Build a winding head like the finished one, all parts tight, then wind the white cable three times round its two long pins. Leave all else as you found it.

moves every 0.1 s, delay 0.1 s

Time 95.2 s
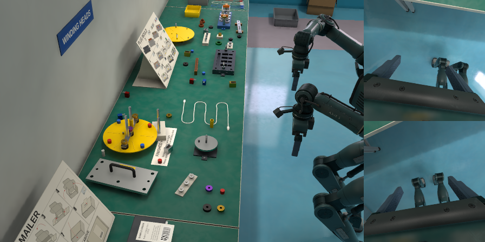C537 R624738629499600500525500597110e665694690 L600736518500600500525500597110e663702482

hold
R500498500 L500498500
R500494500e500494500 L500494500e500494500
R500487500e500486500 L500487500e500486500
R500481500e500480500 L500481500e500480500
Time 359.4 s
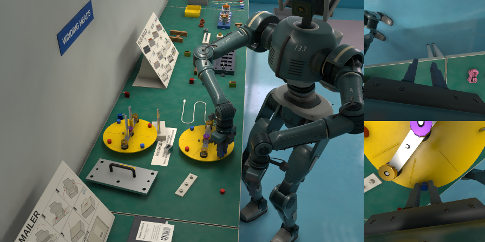C537 R537776548499600500569501572017e519700618 L560761484500600500452500412032e633687493

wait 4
R500499500
R500498500
hold
hold
R500499500
R500499500500500500514
hold
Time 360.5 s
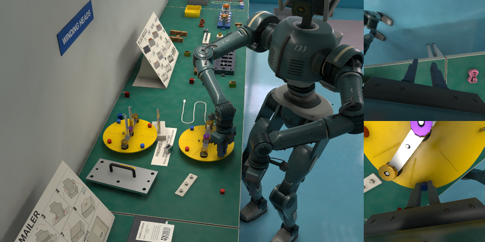C537 R537776548500600500569501572023e519700618 L560761484500600500452500412032e633687493

hold
hold
R500498501
R498483502
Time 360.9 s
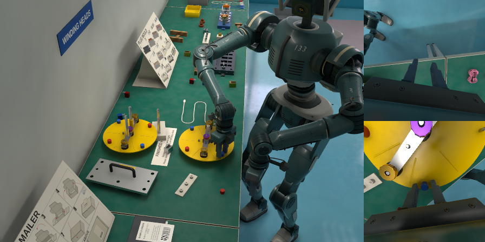C537 R537776548500600500569500572031e519699618 L560761484500600500452500412032e633687493

R494467504500498500494 L498500502
R480464512500494500500 L487500512500502500500
R466473521500491500500 L473501524500504500500
R455483528500488499500 L462502534500506500500
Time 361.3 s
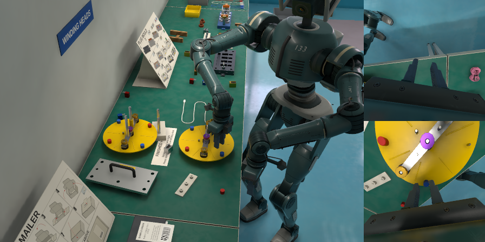C537 R532764552499600500565501576025e516694621 L557762487500600500450500413032e631687493

R452490530500486499500 L458504538500507500500
R450493530500486500500 L459509538500507500500
R452494530500487500500 L463516534499506500500
R451493530500487500500 L476525522
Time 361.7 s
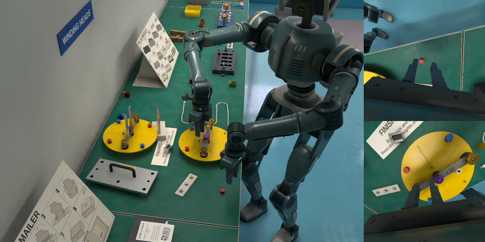C537 R512760564500600499550501587025e509690636 L540764503500600500442501418032e615689500

R450493530500486500500 L490530509
R451493530500486501500 L499521500
R452493530500486501500e496495521 L500508499
R452493530500486500500e497493518
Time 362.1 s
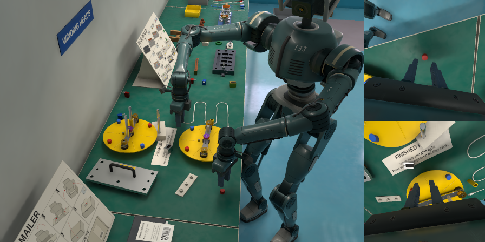C537 R489756579500600499529501596025e506689651 L536774507500600500441500419032e607696505

R453494529500486500500e498496514 L500500500500501500500
R459495525500488500500
R469496519500491501500
R482497511
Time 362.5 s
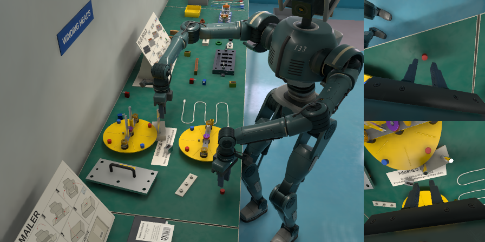C537 R472754590500600499513501599025e505688656 L536774507500600500440500420032e607696505

hold
hold
hold
R499516499501499500500 L500514500
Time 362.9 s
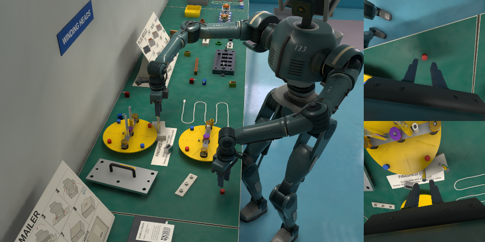C537 R470754591500600500512500599025e505688656 L536774507500600500440500420032e608696505

R498530499 L500527500501500500500
R498537500 L500533501
R498530500 L499526500
R500519500 L500516500
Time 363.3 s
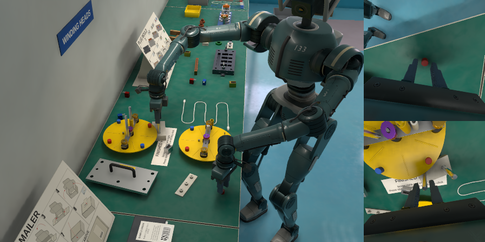C537 R470767591500600501511499599025e506694653 L536785507500600501440501420032e606702507

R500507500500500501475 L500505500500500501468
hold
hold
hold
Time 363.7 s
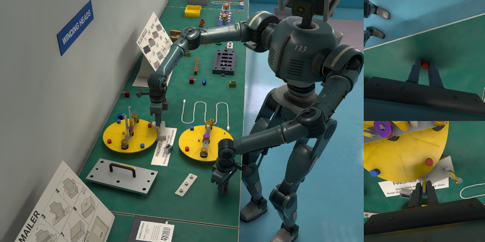C537 R470768591499600501511499599011e506695653 L536786507499600501440500420018e606703507

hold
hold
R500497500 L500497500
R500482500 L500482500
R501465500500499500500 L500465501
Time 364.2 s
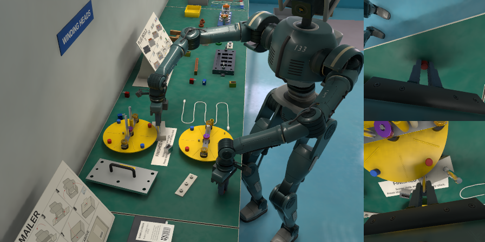C537 R470766591499600501511499599011e505693654 L536784507499600501440500420017e606701506

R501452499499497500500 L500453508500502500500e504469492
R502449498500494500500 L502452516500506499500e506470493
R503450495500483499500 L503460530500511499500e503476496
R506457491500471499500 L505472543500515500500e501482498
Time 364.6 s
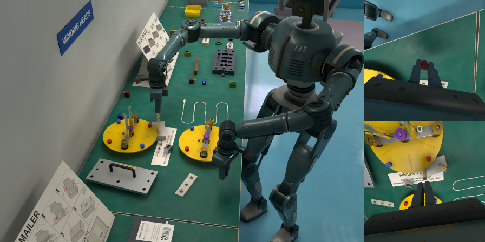C537 R470746590499600500499500600000e505685655 L536765514500600500434500425017e609690503

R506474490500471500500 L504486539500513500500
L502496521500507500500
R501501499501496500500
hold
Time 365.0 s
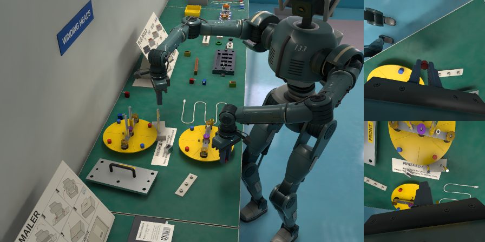C537 R472739587500600500473500596000e505682654 L538762524499600500425500434017e608687504

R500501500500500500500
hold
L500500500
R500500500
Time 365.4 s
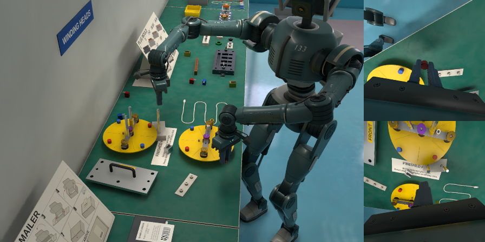C537 R472739587500600500473500596000e506682654 L538762524499600500425500434017e608687504

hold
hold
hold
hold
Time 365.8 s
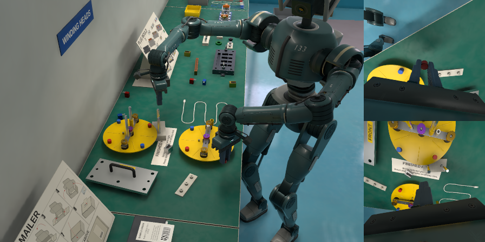C537 R472739587500600500473500596000e506682654 L538762524499600500425500434017e608687504

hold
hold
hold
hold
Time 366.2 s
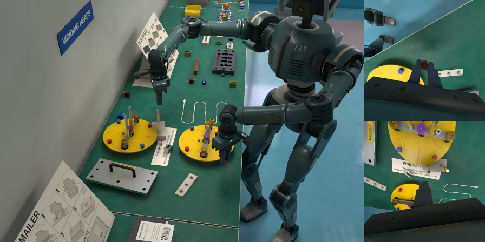C537 R472739587500600500473500596000e505682654 L538762524499600500425500434017e608687504

hold
hold
R498516504500504500525 L504499540500514500500
R495532508500507500500 L508499578500527499500
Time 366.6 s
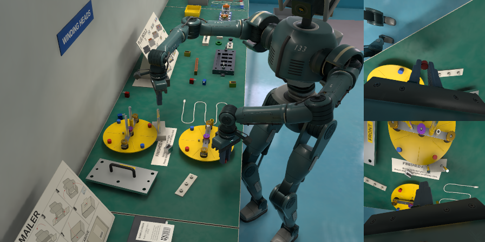C537 R472741587499600500475500597003e505683654 L538762529499600501421500439017e607687504

R494539511500508499500 L508499585500529499500
R494532509500508499500 L507500568500524500500
R497518504500505500500 L506500557501520500500
R499506501 L506501557501519500500
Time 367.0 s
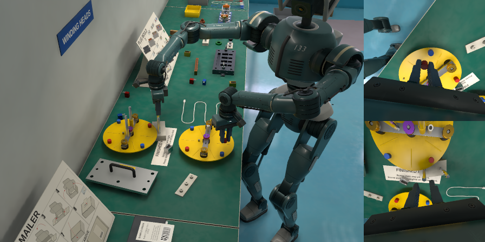C537 R470754591501600501485500599025e505688655 L541762556500600500405500468017e600687510

L506502557500519500500
L506506554500519500500
L504513537500513500500
L502520521501508500500
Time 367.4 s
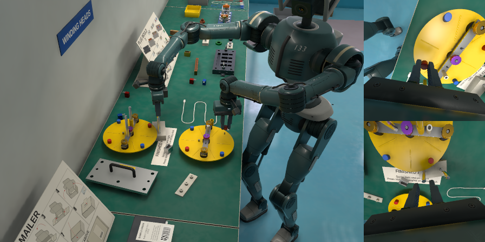C537 R470754591500600500485500599025e505689656 L544764580500600499400500496017e588689523

L501515508
L500506502
hold
hold
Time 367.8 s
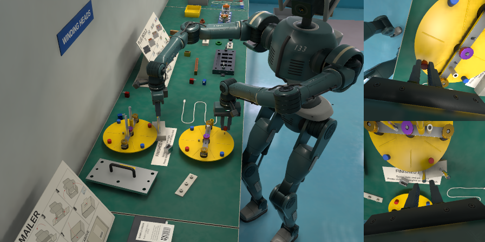C537 R470754591500600500485500599025e505689656 L544768582500600500400500499017e587692524

R501515500 L499505505
R501530499 L499511509499500500500
R501537499 L500512507
R500530500500500501500 L500508501
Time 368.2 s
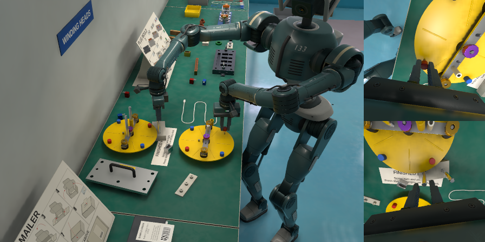C537 R470764591500600500485500599025e505693654 L544772585500600499400500499017e586693527

R501519500 L501506497
R500507500500500500475 L501506497
L500506499
L500505500
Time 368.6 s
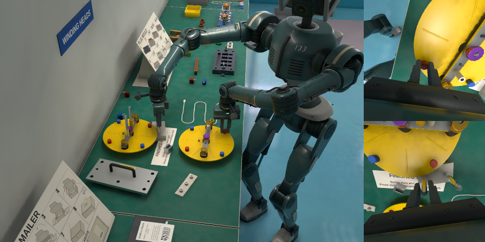C537 R470768591500600501485499599012e506695654 L544774584500600500400500498017e586695527

hold
L500501500
hold
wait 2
R500497500
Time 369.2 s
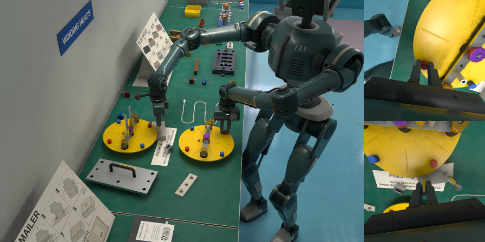C537 R470768591500600501485499599011e506695654 L544775584500600500400500499017e586695527

R500485500
R500470500
R501459500500499500500
R501453499500497500500
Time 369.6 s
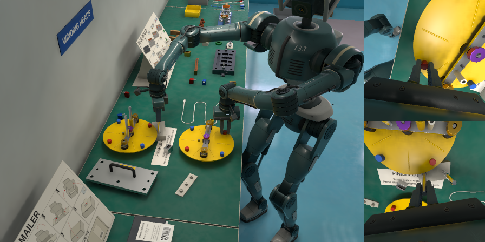C537 R470758591500600500484500599011e505691655 L544775584500600500400500499017e586695527

R502452497500493500500
R504454494500486500500
R508468488500474500500
R510484483500465500500e502489488
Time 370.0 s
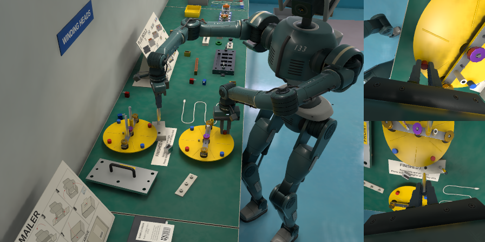C537 R472740588500600500464500593011e505683655 L544775584500600499400500499017e586695527

R510503484500468500500e501498487
R507514488500477500500 Le499497501
R503514495500487500500
R501505498
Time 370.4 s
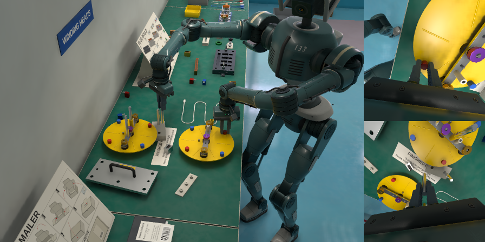C537 R475743583500600500434500575011e506684651 L544775584500600500400500499017e586695527

hold
hold
L500501500
L500502500500500500514
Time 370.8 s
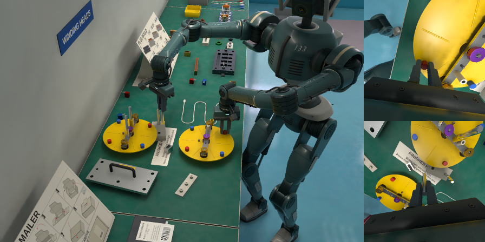C537 R475743583500600500433500575011e506684651 L544775584500600500400500499017e586695527

hold
hold
hold
L500498500
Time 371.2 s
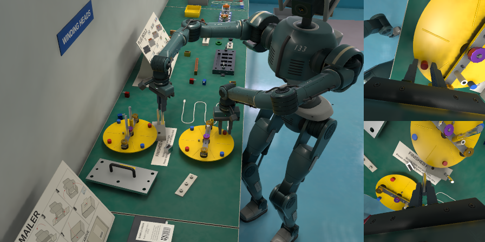C537 R475743583500600500433500575011e506684651 L544775584500600500400500499031e586695527

L500492500
L500486500
L500489500
hold
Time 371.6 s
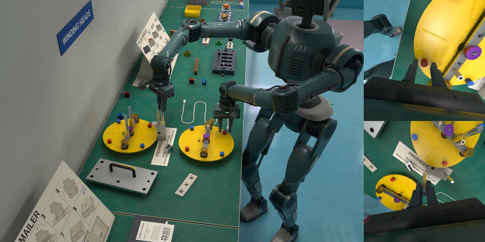C537 R475743583500600500433500575011e506684651 L544772584500600500400500499031e586693527

hold
L500500500500500500476
hold
hold
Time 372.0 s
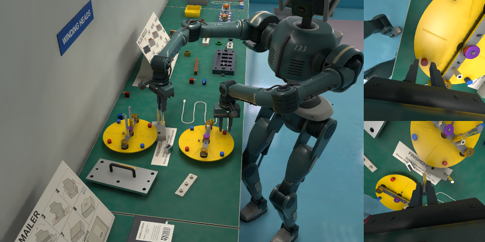C537 R475743583500600500433500575011e506684651 L544771584500600500400500499018e586693526

hold
hold
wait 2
L500505500
L500510500
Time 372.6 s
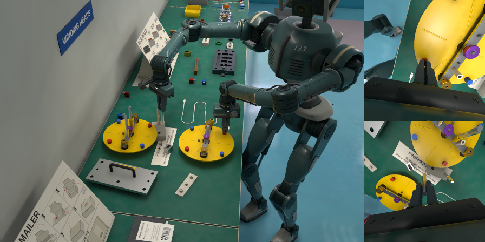C537 R475743583500600500433500575011e506684651 L544771584500600500400500499004e586693526

L500513500
L500515500
hold
L500514500
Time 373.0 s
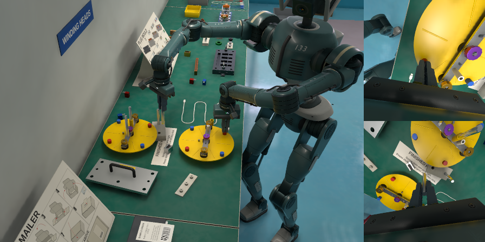C537 R475743583499600500433500575011e506684651 L544773584500600500400500499004e586694527

L500506500
L500497500500500500527
L500496500
L500496501
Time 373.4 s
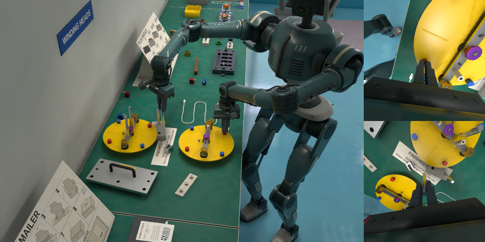C537 R475744583500600500433500575011e506684651 L544773584500600499400500499009e586693527

L501498500500500500500
L500499500
hold
L500501500
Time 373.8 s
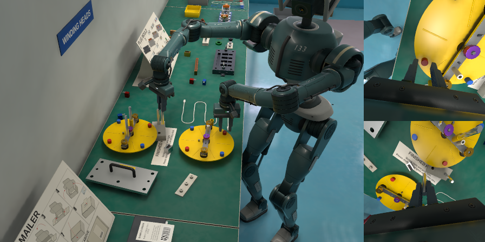C537 R475743583500600500433500575011e506684651 L544772584500600500400500499031e586693526

L500508500
L500515500
L500512500
hold
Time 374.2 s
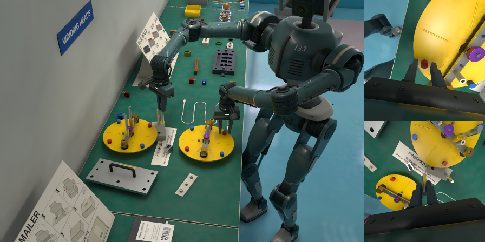C537 R475743583500600500433500575011e506684651 L544776584500600500400500499031e586695527

hold
L500500500500500500469
hold
hold
hold
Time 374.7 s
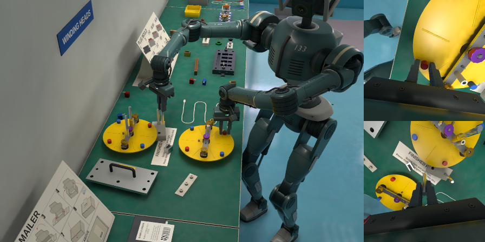C537 R475743583500600500433500575011e506684651 L544776584500600500400500499018e586695527

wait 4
L500499500
L500498500
hold
hold
R500499500 L500499500
L500500500500500500514
hold
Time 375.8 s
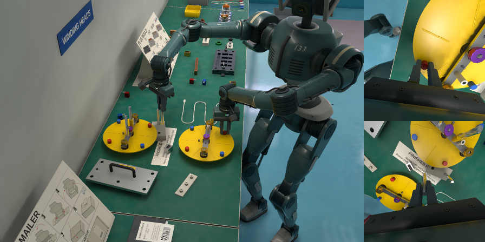C537 R475743583500600500434500575011e506684651 L544776584500600500400500499018e586695527

hold
hold
L501497500
L501484499
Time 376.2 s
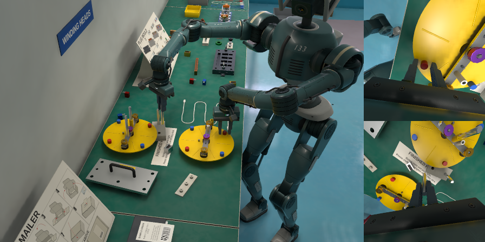C537 R475743583500600500433500575011e506684651 L544776584500600500400500499031e586695527

R503500499500499500500 L503470496
R516501493500494500500 L513468487
R531502485500489500500 L525474476
R543502479500484500500 L532486468500501500500
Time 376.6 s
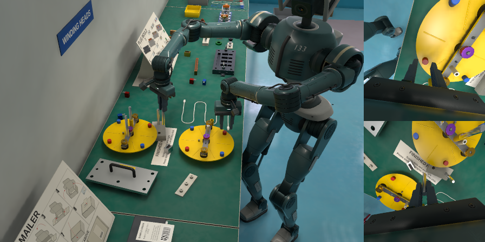C537 R479744581500600500429500571011e506684650 L548765580500600499400500499031e591688520

R549502476500482499500 L536494464
R551503476500481499500 L537499464
R552503476500481500500 L537499463500501499500e539492469
R551503476500481500500 L536499463e542491471
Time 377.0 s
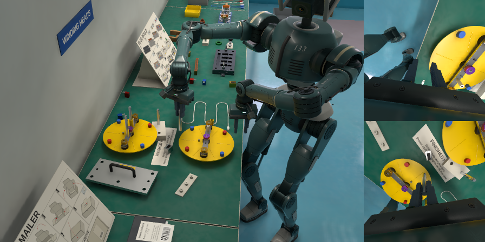C537 R499745571500600500413500550011e507684644 L562762566500600500400500500031e606684505

R549503477500482500500 L536499464
R541503480500485500500 L537499464500501500500
R532502485500488500500 L536499464
R517500492500493499500 L532499468
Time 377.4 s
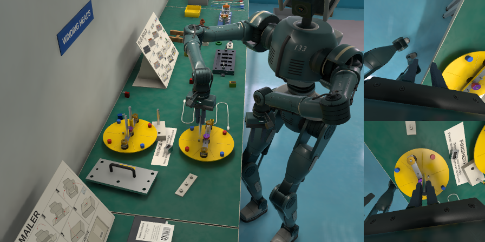C537 R516746562500600500405500530011e509684636 L576762552500600500400500501031e621682497

L526500475
L514500486
L505500494
hold
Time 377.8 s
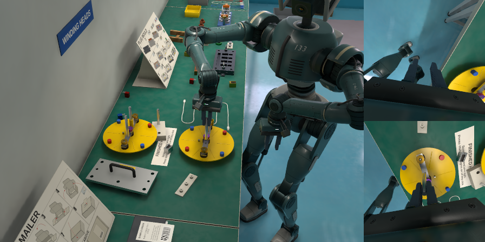C537 R521746560500600500403500524011e510685634 L586761541499600500400499501031e638682492

R500500500 L500500500
R500501501
R501505504500500501500
R502510507
